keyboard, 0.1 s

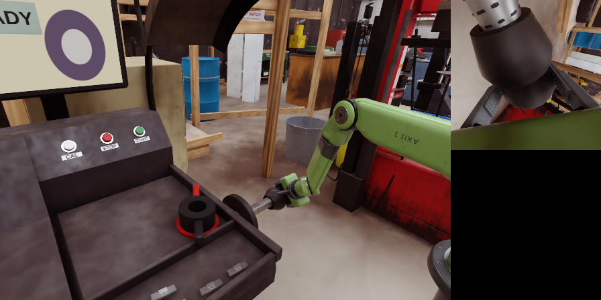R 242 564 821, -10 65 75, -44 -71 55, 86. Camera 1243, 1 42 91, 100 -2 0

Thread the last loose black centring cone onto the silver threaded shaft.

> a7 s6 x20
